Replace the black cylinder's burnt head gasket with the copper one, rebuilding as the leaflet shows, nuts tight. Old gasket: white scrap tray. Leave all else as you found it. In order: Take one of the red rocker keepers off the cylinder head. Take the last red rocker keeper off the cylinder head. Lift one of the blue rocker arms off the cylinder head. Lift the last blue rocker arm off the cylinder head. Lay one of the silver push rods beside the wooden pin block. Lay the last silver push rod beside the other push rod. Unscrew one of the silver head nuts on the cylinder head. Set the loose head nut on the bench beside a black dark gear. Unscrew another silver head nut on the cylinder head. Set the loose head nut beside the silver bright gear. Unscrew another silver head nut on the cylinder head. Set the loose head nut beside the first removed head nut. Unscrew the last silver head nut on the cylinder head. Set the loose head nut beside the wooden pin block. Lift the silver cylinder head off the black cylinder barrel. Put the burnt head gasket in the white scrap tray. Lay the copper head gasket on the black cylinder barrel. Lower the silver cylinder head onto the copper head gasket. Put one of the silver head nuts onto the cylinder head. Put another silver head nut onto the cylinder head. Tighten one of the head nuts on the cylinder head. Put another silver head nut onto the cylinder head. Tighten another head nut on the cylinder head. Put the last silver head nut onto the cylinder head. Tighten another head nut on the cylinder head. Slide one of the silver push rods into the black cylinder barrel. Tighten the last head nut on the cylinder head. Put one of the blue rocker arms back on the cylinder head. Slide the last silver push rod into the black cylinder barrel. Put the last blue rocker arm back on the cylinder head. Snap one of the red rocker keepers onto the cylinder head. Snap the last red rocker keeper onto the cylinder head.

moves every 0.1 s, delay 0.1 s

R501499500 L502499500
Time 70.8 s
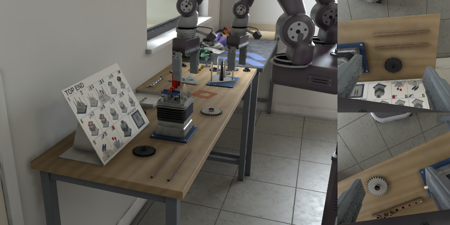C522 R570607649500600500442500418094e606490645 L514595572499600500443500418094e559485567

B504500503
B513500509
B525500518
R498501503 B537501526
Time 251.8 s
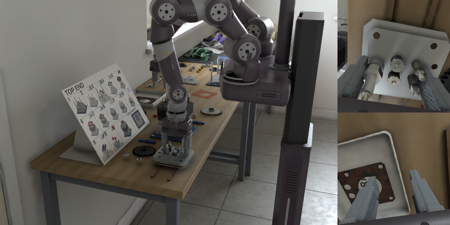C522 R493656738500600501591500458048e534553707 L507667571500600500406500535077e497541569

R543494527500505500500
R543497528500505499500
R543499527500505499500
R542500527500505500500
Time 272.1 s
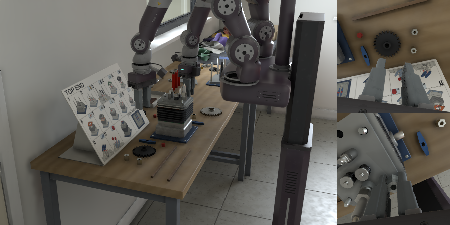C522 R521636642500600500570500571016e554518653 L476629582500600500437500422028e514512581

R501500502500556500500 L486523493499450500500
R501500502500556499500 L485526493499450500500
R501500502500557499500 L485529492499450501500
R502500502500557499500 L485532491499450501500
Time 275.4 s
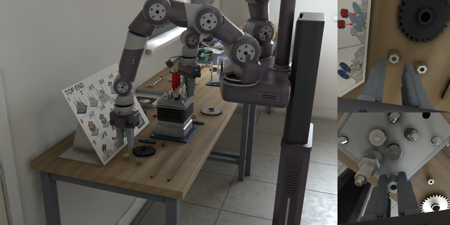C522 R521636642500600500446500584016e554518653 L461661574500600501594500465028e491541575

R501499501500488500509 L502521501499497500500
R501499501500470500500 L501524500
R501499501500452500500 L501522500
R501499500500445500500 L502516500
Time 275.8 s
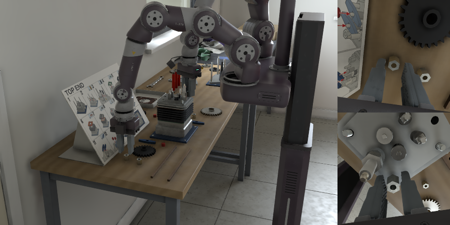C522 R521636642500600500429500570025e554518653 L461669574500600500595500467028e488548575

R502499500499444500500 L502510501
R502500501499443500500 L501504501
R502500501500443500500 L501501501500500500473
R501499501500443500500
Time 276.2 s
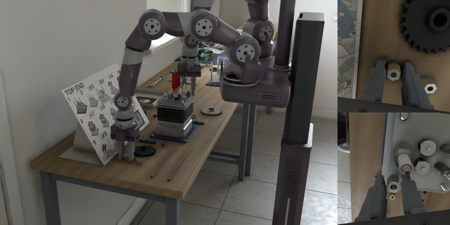C522 R521636642500600500400500493025e554518653 L461675574500600500594500467028e487553575

R501499500500444500500
R501499500500444500500
R501499501499443500500
R502500501499443500500
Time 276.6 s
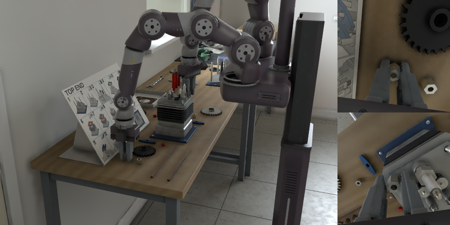C522 R520636642500600500440500420025e554518653 L461675574500600500595500467016e487553575

R502500501500444501500
R501499501500444501500
R501499500500443500500
R501499500500443500500
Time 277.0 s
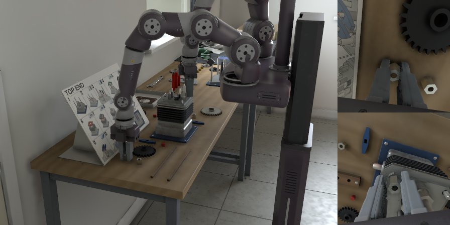C522 R521636642500600500522500402025e554518653 L461675574500600500595500467016e487553575

R501499501500443500500
R501499501500444500500
R502500501500444500500
R502500501500443501500
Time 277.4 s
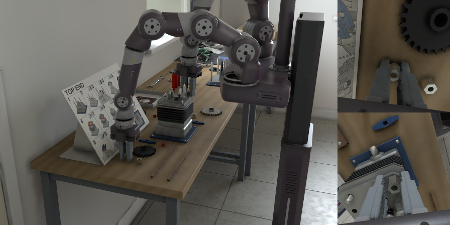C522 R520636642500600500588500453025e554518653 L461675574500600500595500467016e487553575

R501499500500443501500
R501499500500444500500
R501499501500444500500
R501499501499443500500
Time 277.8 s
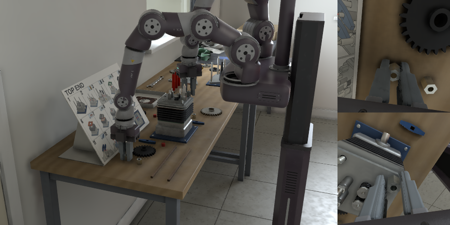C522 R521636642500600500593500537025e554518653 L461675574500600500595500467016e487553575

R501499501499448500488
R501499501500471501500
R502499501500499501500
R502499501500527500500
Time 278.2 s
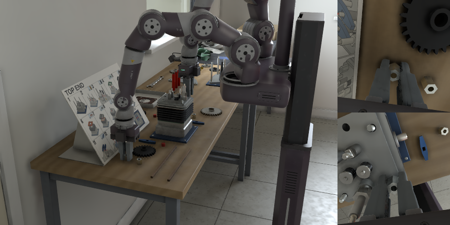C522 R520636642500600500549500587016e554518653 L461675574500600500595500467016e487553575

R502499501500548500496
R502499501500556500500
R502499501500556500500
R502499501500556500500
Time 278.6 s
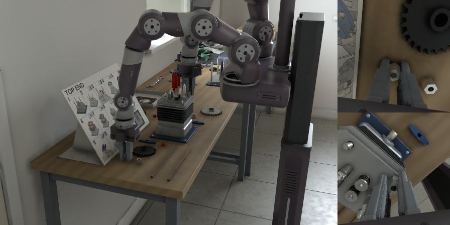C522 R520636642500600500590500544016e554518653 L461675574500600500595500467016e487553575

R502499501500557499500
R502499500500557499500
R501499500500557500500
R501499501500557500500
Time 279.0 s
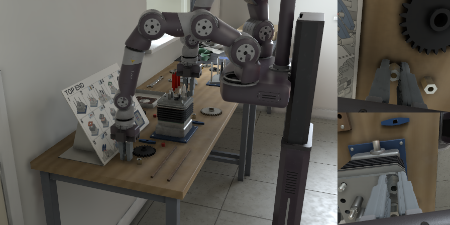C522 R521636642500600500592500461016e554518653 L461675574500600500595500467016e487553575

R501499501500557499500
R501499501500557499500
R501499501500556500500
R501499501500556500500
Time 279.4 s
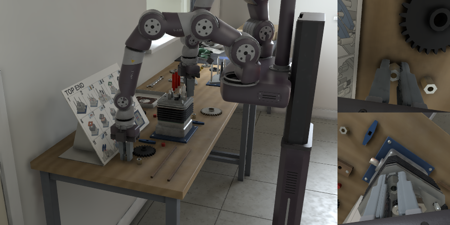C522 R521636642500600500530500405016e553518653 L461675574500600500595500467016e487553575

R500499501500557500500
R500499502500557500500
R501499502500557500500
R501499502500557500500
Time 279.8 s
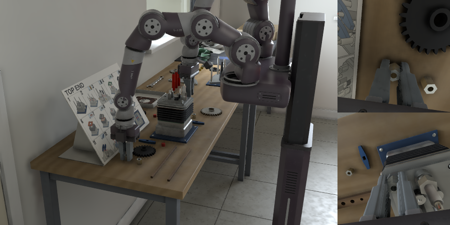C522 R521636642500600500447500415016e553518653 L461675574500600500595500467016e487553575

R501499502500556500500
R501499502500556500500
R501498502500557500500
R501498502500557500500
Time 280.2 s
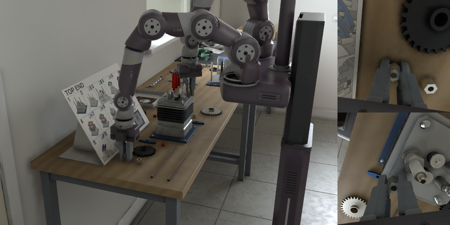C522 R521636642500600500401500484016e553518653 L461675574500600500595500467016e487553576

R501498503500557500500
R502498502500557500500
R502498502500553500500
R502498502500533500500
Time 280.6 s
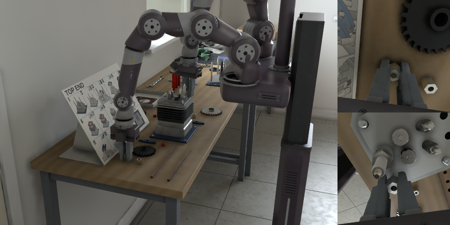C522 R520636642500600500424500565016e553518653 L461675574500600500595500467016e487553576

hold
hold
hold
R502498502500496500510 L502487500
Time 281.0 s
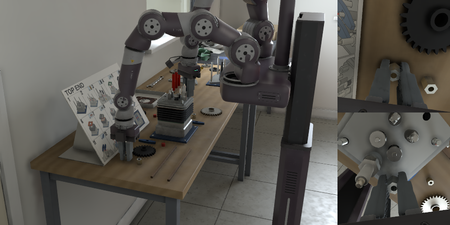C522 R520636642500600500446500584016e553518653 L461675574500600500595500467016e487553576

R502498502500489500508 L502474501500499500500
R502499502500471500500 L502465503500493500500
R502500501500452500500 L503461504500486500500
R501499500500444500500 L505457507500479499500
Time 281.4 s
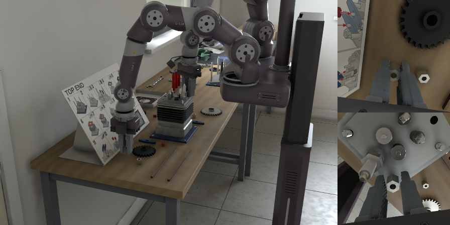C522 R521636642500600500429500571024e553517653 L461665575500600500596500471016e490544576

R501499500500444500500 L506454510500474499500
R501499500499444500500 L507452511500469499500
R501499501499443500500 L508452512500465500500
R502499501500443500500 L508454513500463500500
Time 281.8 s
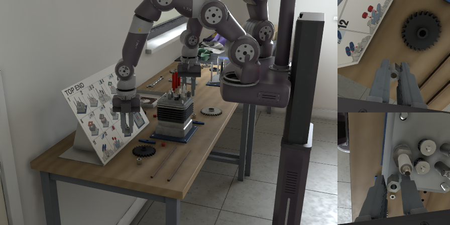C522 R521636642500600500400500493024e553517653 L463646578500600500600500509016e498528578

R502500501500443500500 L508457512500464499500
R501500500500444500500 L507466509500470499500
R500499500500444501500 L505476507500479499500
R501499500499443500500 L503487504500489499500
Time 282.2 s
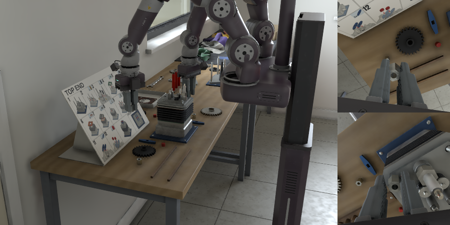C522 R521636642500600500440500420024e553518652 L466628583499600500582500557016e509516581

R501499501500443500500
R501499501500444500500
R502499500500444500500
R502500500500443500500
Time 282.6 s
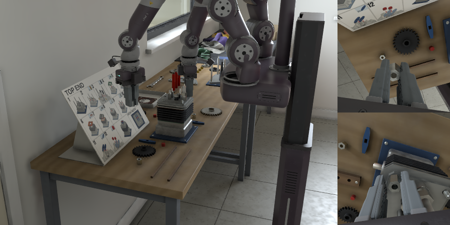C522 R520636642500600500522500402024e553517653 L466625583500600500576500565016e511514581

R501499501500443500500
R501499501499444500500
R501499501499444500500
R501500501500443501500
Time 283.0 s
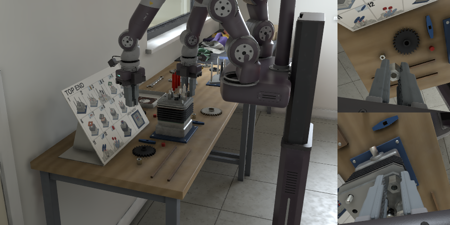C522 R521636642500600500588500453024e553517653 L467625583500600500576500564016e511514581

R501499500500443501500
R502499500500443500500
R502499500500443500500
R501500501500444501500
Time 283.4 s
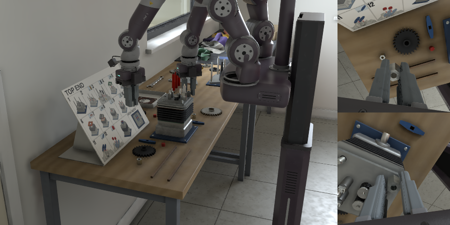C522 R521636642500600500593500536024e553517653 L467625583500600500576500564016e511514581

R501499501499449501488
R501499501500471500500
R502499501500499500500
R502499501500527500500
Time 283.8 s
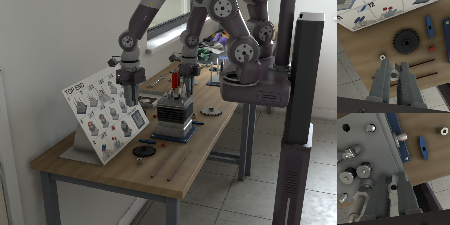C522 R520636642500600500549500587016e553517653 L466625583500600500576500564016e511514581

R502499501500547500500
R502499501500556500500
R502499501500557499500
R502499501500556499500
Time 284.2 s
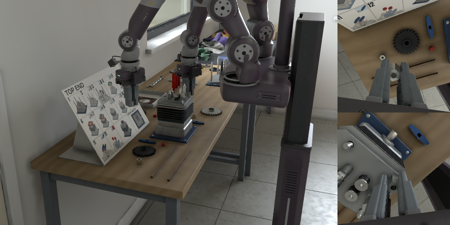C522 R520636642500600500590500544016e553517653 L466625583500600500576500564016e511514581

R502499501500556500500
R502499501500557500500
R501499501500557499500
R501499501500557499500
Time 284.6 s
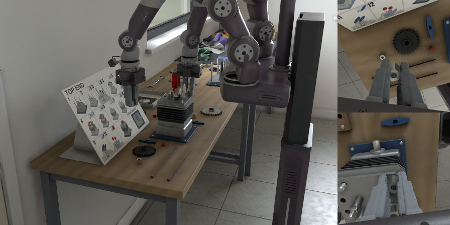C522 R521636642500600500592500461016e553517653 L466625583500600500576500564016e511514581

R501499501500557500500
R501499501500556500500
R501499501500556500500
R501499501500557500500
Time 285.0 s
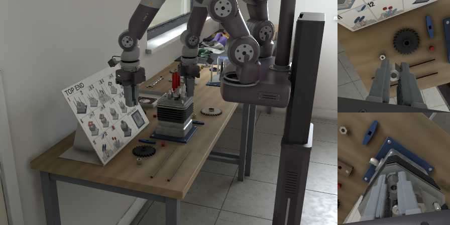C522 R521636642500600500530500405016e552517652 L467625583500600500576500564016e511514581

R501499501500557500500
R501499502500556500500
R501499502500556500500
R501499502500557500500
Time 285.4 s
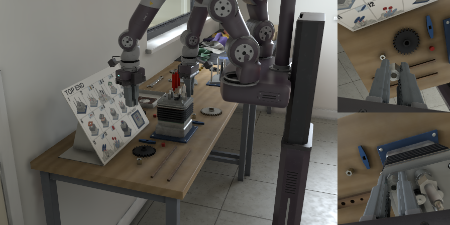C522 R521636642500600500447500415016e552517652 L467625583500600500576500564016e511514581

R501499502500557500500
R501499502500556500500
R501499502500556500500
R501499502500557499500
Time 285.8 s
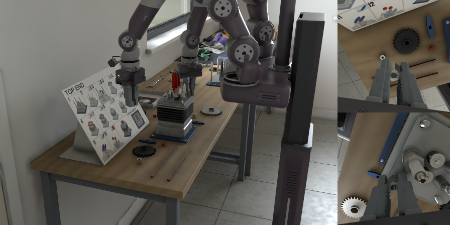C522 R521636642500600500401500484016e552517652 L467625583500600500576500564016e511514581

R502499502500557499500
R502499502500557500500
R502499502500553500500
R502499502500532500500
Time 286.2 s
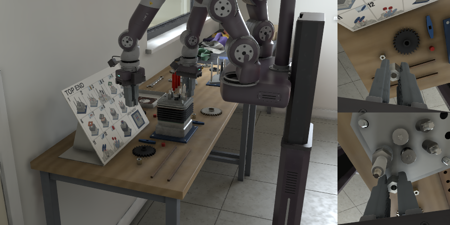C522 R520636642500600500424500565016e552517652 L466625583500600500576500564016e511514581

R502498502500511500500
hold
hold
R502498502500495500510
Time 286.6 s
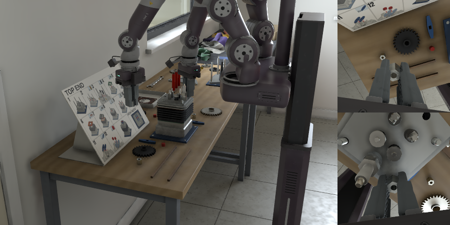C522 R520636642500600500447500585016e552517652 L466625583500600500576500564016e511514581

R502498502500488500508
R502498502500471500500
R501500501500453500500
R501500500500444500500
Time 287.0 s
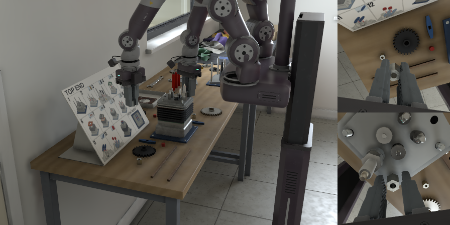C522 R521636642500600500429500571026e552517653 L467625584500600500576500564016e511514581

R501499500500443500500
R501499500500444500500
R501500500500444500500
R502500501499443500500
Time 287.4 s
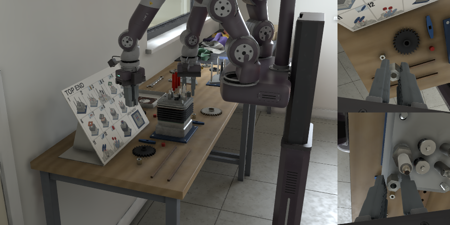C522 R520636642500600500400500493024e552517652 L466625583500600500576500564016e511514581

R502499501499443500500
R501499501500444500500
R501499500500444500500
R501499500500443500500
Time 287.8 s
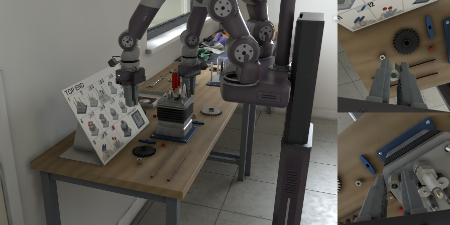C522 R521636642500600500440500420024e552517652 L467625583500600500576500564016e511514581

R501499501500443501500
R502499501500443500500
R502500501500444500500
R501500500499444500500
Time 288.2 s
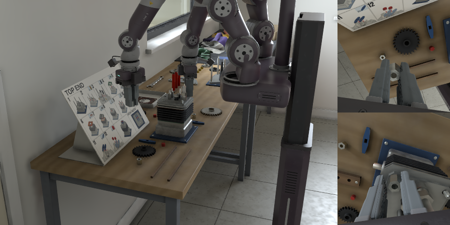C522 R521636642500600500522500402024e552517652 L467625583500600500576500564016e511514581

R501499500500443500500
R501499501500443500500
R501499501500444500500
R501499500500444501500
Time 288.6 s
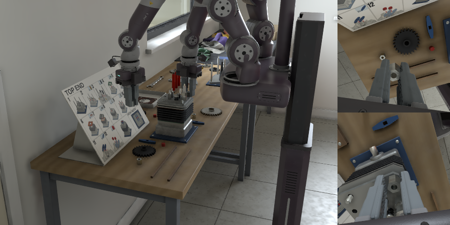C522 R521636642500600500588500453024e552517652 L467625583500600500576500564016e511514581

R501499500500443501500
R502499501500443500500e503502502 Le499500500
R502500501500443500500
R501500501499444500500
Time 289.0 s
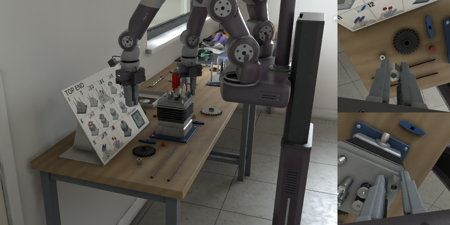C522 R521636642500600500593500536024e553517652 L467625583500600500576500564016e511514581

R501499500499448500488
R501499500500471501500
R502499501500499500500
R502499501500527500500
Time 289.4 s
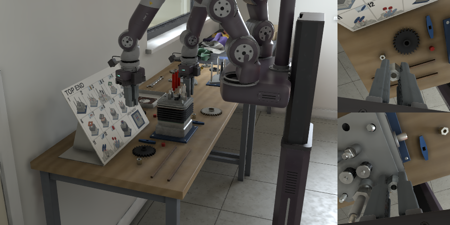C522 R520636642500600500549500587016e553518653 L466625583500600500576500564016e510514581

R502499501500547500500
R502499501500556500500
R502499501501557500500
R502499501500556500500
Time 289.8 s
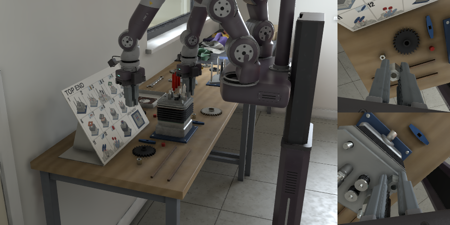C522 R520636642500600500590500544016e553517653 L466625583500600500576500564016e511514581

R502499501500556500500
R502499501500557499500
R501499501500557499500
R501499501500557499500
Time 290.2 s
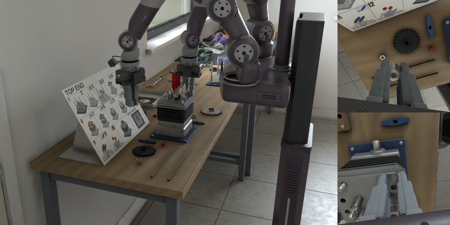C522 R521636642500600500592500461016e553517653 L467625583500600500576500564016e511514581

R501499501500557500500
R501499501500556500500
R501499501500556499500
R501499501500557499500
